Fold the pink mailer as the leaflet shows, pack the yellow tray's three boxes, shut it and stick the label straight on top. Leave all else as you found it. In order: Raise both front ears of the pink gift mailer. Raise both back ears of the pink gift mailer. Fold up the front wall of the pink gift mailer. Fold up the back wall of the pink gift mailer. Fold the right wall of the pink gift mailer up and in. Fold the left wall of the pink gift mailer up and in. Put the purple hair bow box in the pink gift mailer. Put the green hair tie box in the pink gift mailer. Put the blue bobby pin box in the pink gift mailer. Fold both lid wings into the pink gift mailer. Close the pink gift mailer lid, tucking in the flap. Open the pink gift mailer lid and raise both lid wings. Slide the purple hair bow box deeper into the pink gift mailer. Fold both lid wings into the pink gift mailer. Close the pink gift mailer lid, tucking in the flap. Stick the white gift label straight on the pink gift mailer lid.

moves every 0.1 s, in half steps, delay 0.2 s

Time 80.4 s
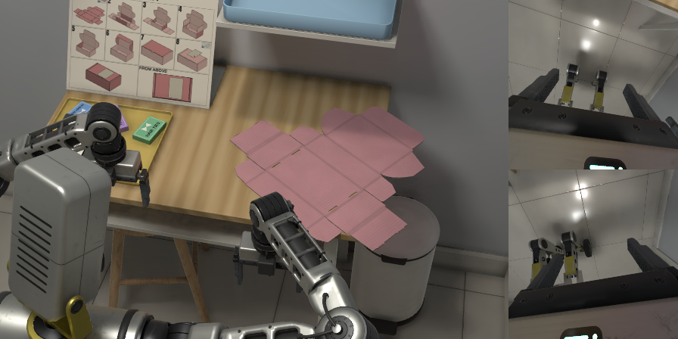C545 R502831494500600500599500483110e532779429 L423814537500600500598500483110e358790532

hold
R500496500 L500496500
R500486500e500486500 L500486500e500486500
R500472500e500472500 L500472500e500472500
R500462500e500462500 L500462500e500462500
R500452500e498456500 L500452500e502456498
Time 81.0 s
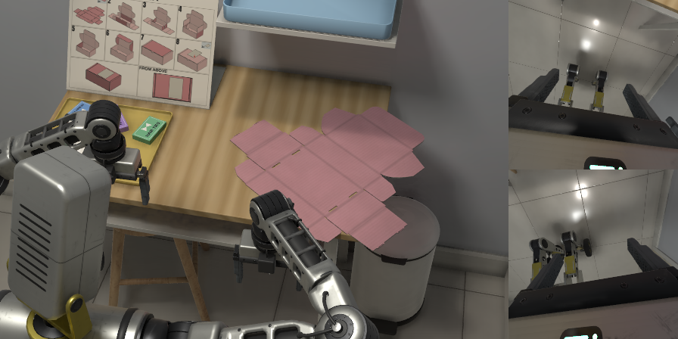C545 R502828494500600500599500483110e532776429 L423811537500600500598500483110e358787532

R500452500e498454500 L500450500e502454498
R500458500e500458500 L500456500e500458500
R500458500e500458500 L500458500e500458500
R500458500e500458500 L500458500e500458500
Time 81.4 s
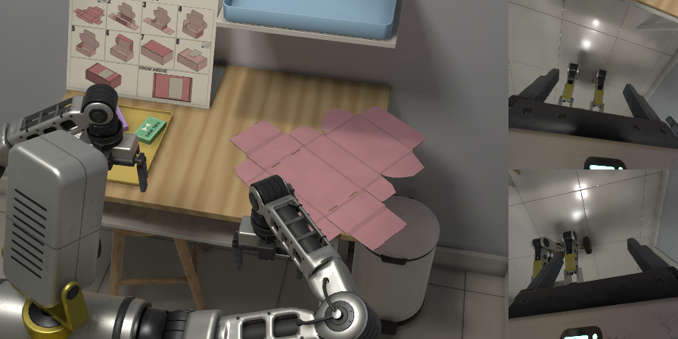C545 R502818494500600500599500483110e532767429 L423800537500600500598500483110e358778532

R500458500e500458500 L500460500e500458500
R500460500e500460500 L500460500e500460500
R500460500e500460500 L500462500e500462500
R500462500e500462500 L500462500e500462500
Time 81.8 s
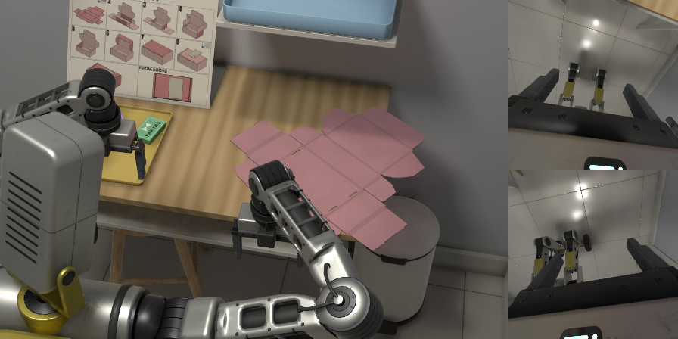C545 R502808494500600500599500483110e532758429 L423791537500600500598500483110e358769531

R500462500e500462500 L500462500e500462500
R500464500e500462500 L500462500e500462500
R500464500e500462500 L500464500e500462500
R500466500e502464500 L500468500e498464500
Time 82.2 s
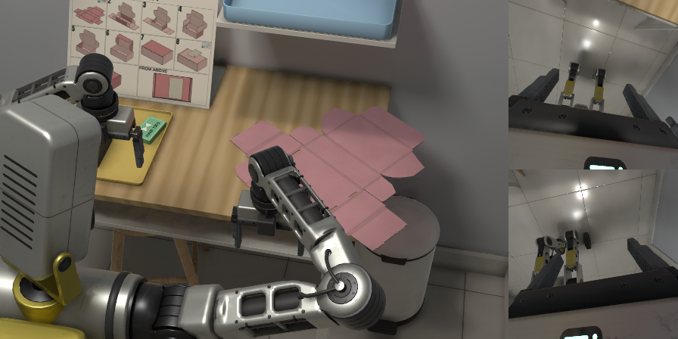C545 R502800494500600500599500483110e532749429 L423783537500600500598500483110e358760531

R500474500e504468502 L500474500e496470502
R500488500 Le498484502
hold
hold
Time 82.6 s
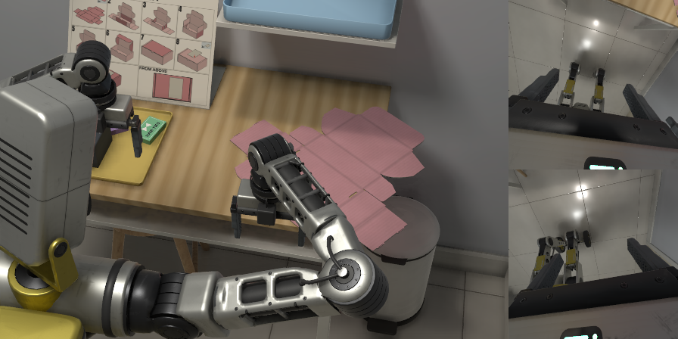C545 R502795494500600500599500483110e532743429 L423778537500600500598500483110e358754532

L500496500
hold
R500500500500500500460 L500500500500500500460
R500518494500502500460 L496518508500502500460e488500501
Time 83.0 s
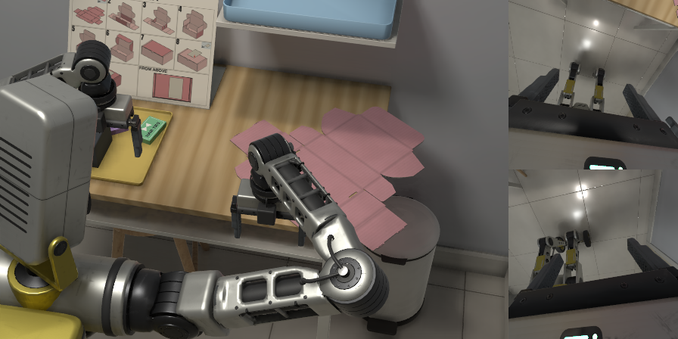C545 R502795494500600500599500483110e532743429 L423778537500600500598500483110e358754532

R497540486500506500460 L489542517500506500460e470494499
R497562478500508500460 L481568527500510500460e458496500
R495578472500510500460e511546479 L477584533500512500460e456508502
R493588472500512500470 L476594537500514500460e458530504
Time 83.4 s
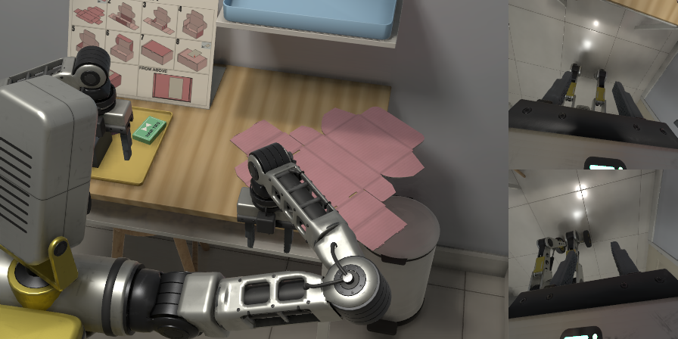C545 R502803491500600500598500480030e534750427 L420786541500600500598500478040e353754532

R491592478500512500500 L474598537500514500500e468548507
R488582499500512500500 L475590535500514500500e472548505
R485566521500510500500 L479576531500512500500
R487554535500508500500 L481568527500510500500
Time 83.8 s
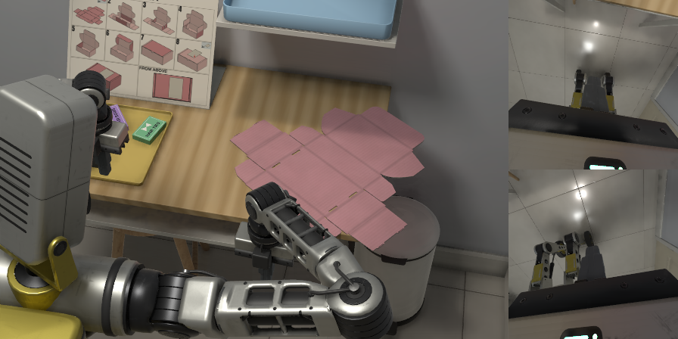C545 R499822488500600500596500471000e536755426 L415807548500600500595500468000e346762533

R488536543500508500500e506678556 L483562525500508500500
R488518549500508500500e489648565 L485556523502508500500
R486508557500508498500e485596571 L485552521502508498500
R485508563498508498500e483560577 L485552521500508498500
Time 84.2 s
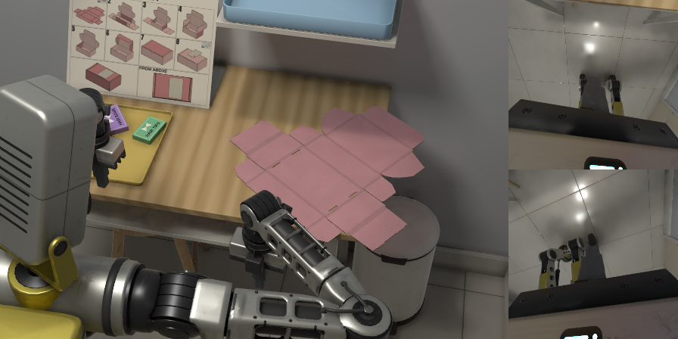C545 R496830497500600500594501465000e537787438 L411820554500600500592500462000e342769533

R483506575500508500500e482536585 L485554521500508500500e494536496
R483506579500510500500e483514581 L489544517
R485504569500508500500e487500567 L494522508500502500500
R490502544502506500500e492492540
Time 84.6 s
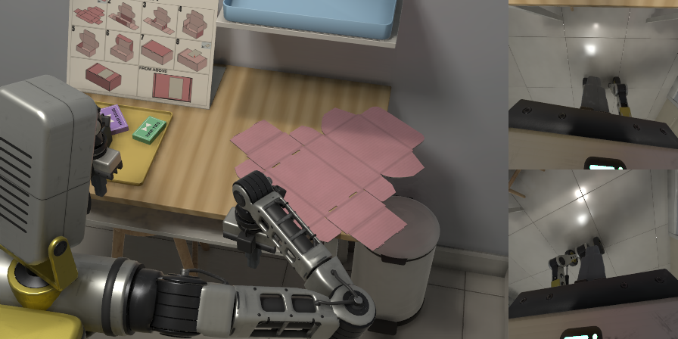C545 R493832512500600499591500459000e533796456 L408832558500600500590500457000e340776533

R495500518
hold
R500500500
hold
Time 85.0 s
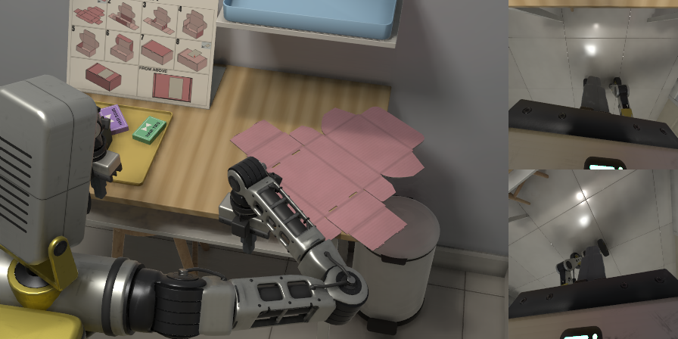C545 R491832518500600500590500457000e532795462 L408832558500600500590500457000e340776533

hold
R500498500
R496498502500498500500e504484504
R492498504500496500500e506472508
R492498506502496498500e506470508
R494498504502496498500e508466504
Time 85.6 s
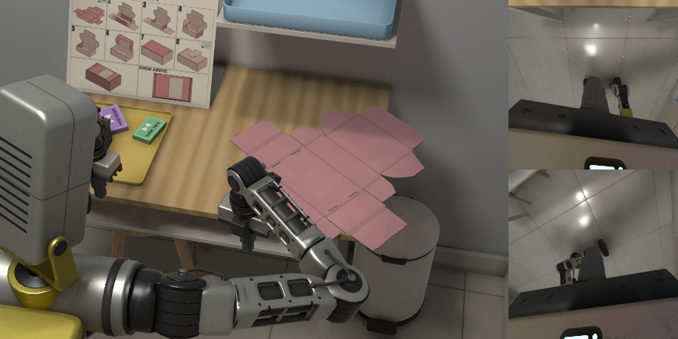C545 R490832519500600500591500458000e533792462 L408832558500600500590500457000e340776533

Re508456504
R500500500e510458498
R504502498498502502500e508460496
R506502496e506462496
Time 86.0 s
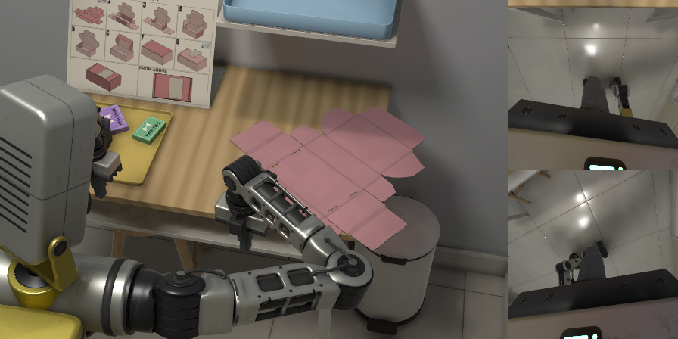C545 R490832519501600501591499460000e534786463 L408832558500600500590500457000e340776533

R506502496500504502500e506468492
R506502496e506474490
R506500498500504500500e504482494
Re502492498
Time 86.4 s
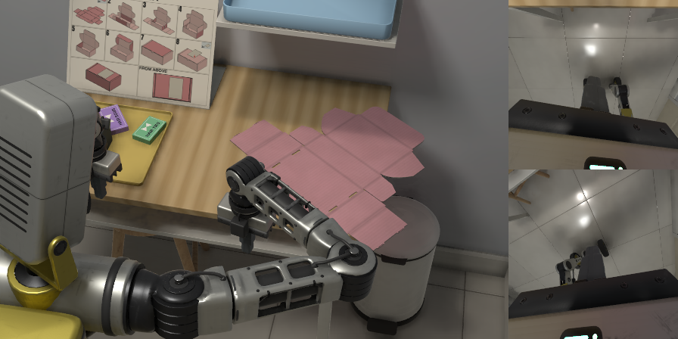C545 R491832518500600500591500458000e535778462 L408832558500600500590500457000e340776533

hold
hold
hold
hold
B502500499
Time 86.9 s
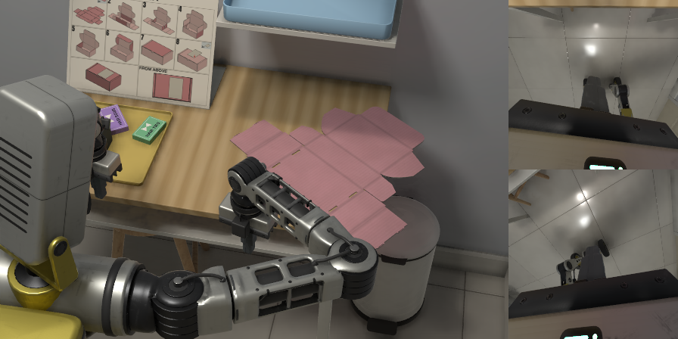C545 R491832518500600500590500456000e536776461 L408832558500600500590500457000e340776533

B508500494
R500502500 B519500487
B531499479
L502502502 B541499473
B549499467
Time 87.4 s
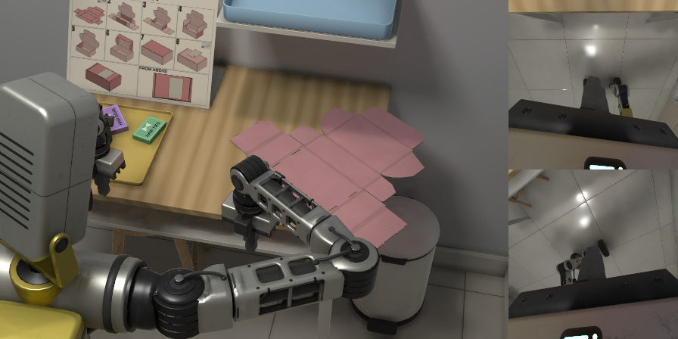C545 R493832520500600500589500455000e537776462 L411832561500600500589500455000e343776537

B556498462
R502500500 L502500502 B562497458
B565497455
B566498454
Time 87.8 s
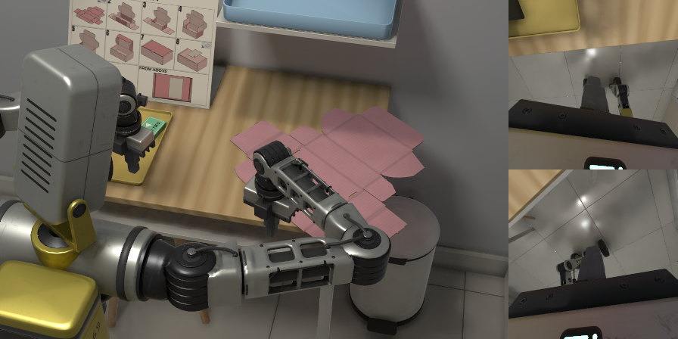C545 R508832533500600500584500445000e546776472 L430832584500600500584500445000e363776572

B565498455
B562497458
B557497461
B551498465
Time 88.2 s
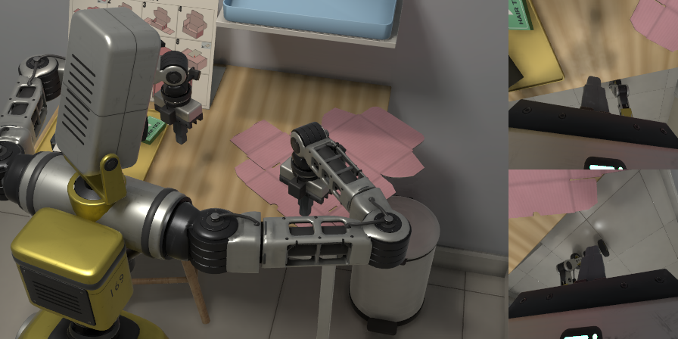C545 R527832546500600500575500434000e556776481 L457832607500600500575500434000e389776604

B543499471
R498500500 L498500500 B533500477
B522500484
B511500492
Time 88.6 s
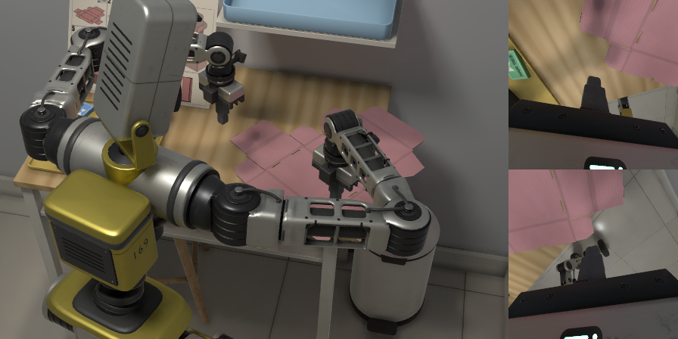C545 R542832555500600500568500427000e563776486 L479832622500600500568500427000e408776624

hold
R498498500
L498500500
hold
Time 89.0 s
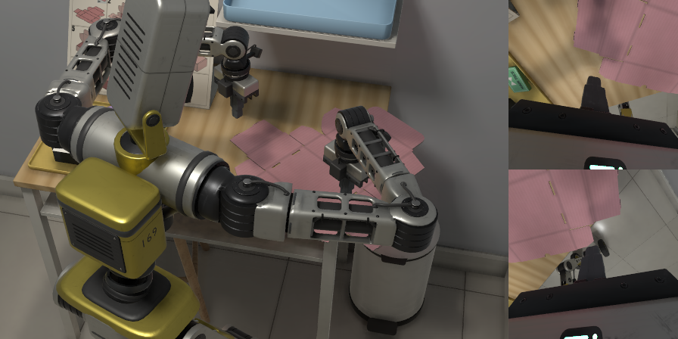C545 R545832556500600500567500425000e565776486 L483832625500600500567500426000e411776627

L500500500
hold
hold
R500522496 L500522498
R500546494 L500548494
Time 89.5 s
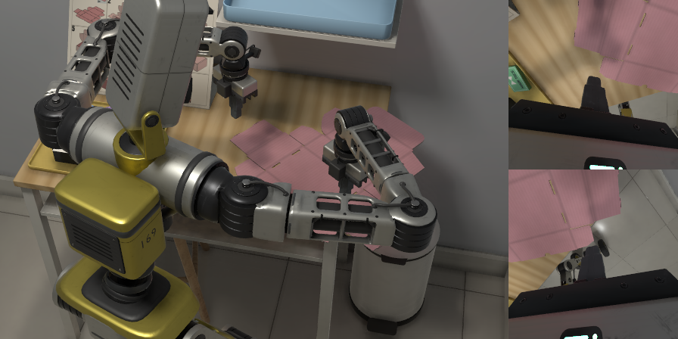C545 R545832556500600500567500425000e565776487 L483832625500600500567500426000e411776627

R500568490 L500570490
R499580488 L499582488
R499586486 L499590488
R499586488 L500590490
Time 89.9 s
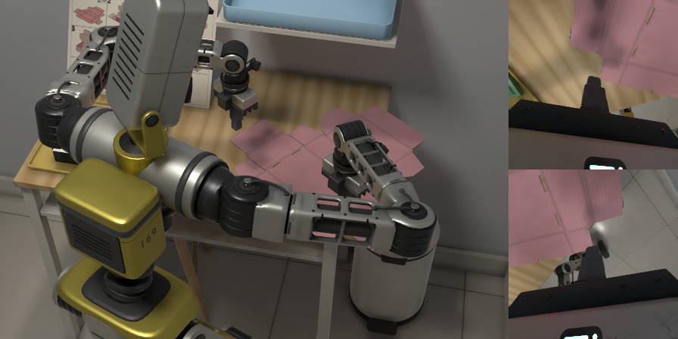C545 R545846554500600500567500425000e564780486 L483846623500600500567500426000e411783626

R500576490 L500578492e508532492
R498564494 L502564492
R498548498 L500548496
R500532500 L500536498
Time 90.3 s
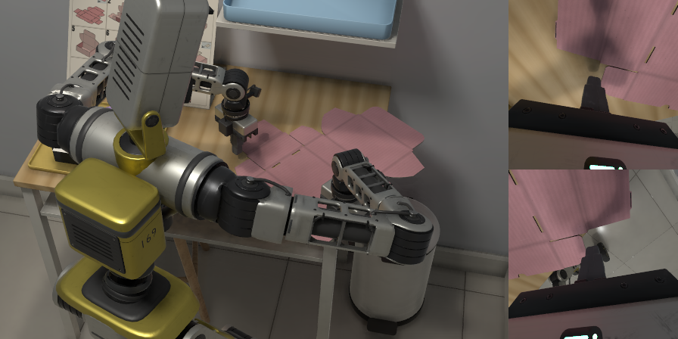C545 R545862552500600500567500426000e563785486 L483863621500600500567500426000e413791624

R502516500 L500518500
L500508500
hold
hold
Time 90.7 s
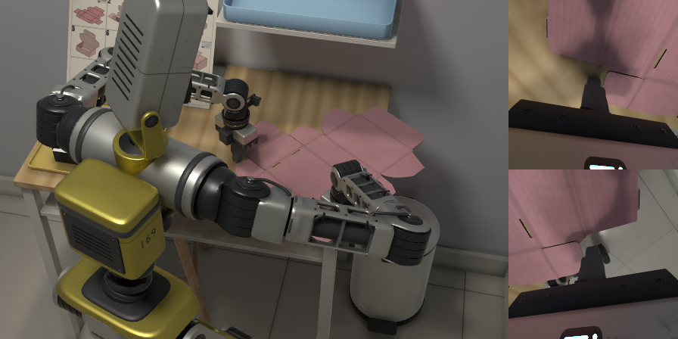C545 R545867552500600500567500426000e563787487 L483867621500600500567500426000e413793623

R490500508e503494512 L508506492
R483500517e503498520 L513502483
R485496517 L511500481
R492494508500498500500 L498498490
R487494515502494502500 L484498491498496498500
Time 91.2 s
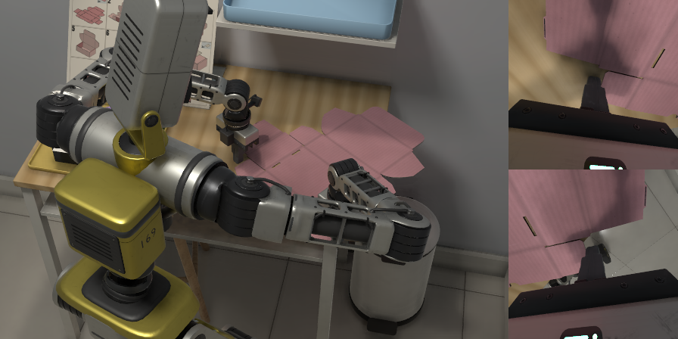C545 R542867554501600500567499425000e563787490 L484867620499600501567501426000e415793623

R481496519502492502500 L474498491498492498500
R477498523502490502500 L466498489498490498500
R473498527502488502500 L458498490498488498500
R469498531502486502500 L452498490498488498500
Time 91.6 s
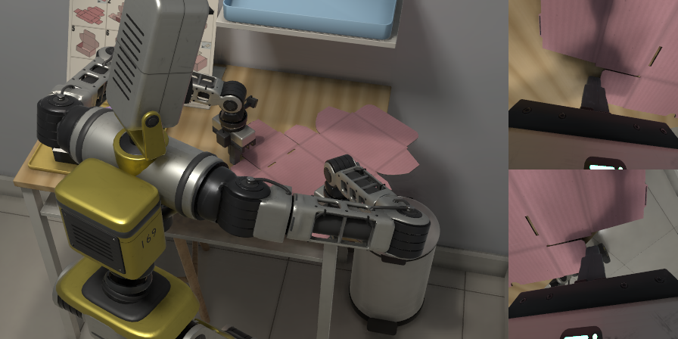C545 R541866556501600499569499428000e563788493 L479867619500600501570501429000e409793624

R467498533502484502500 L450498490498488498500
R467500533502484502500 L449498488498486500500
R467500533502486502500 L449498488496486500500e452490504
R467498533504486502500 L454498490496486498500
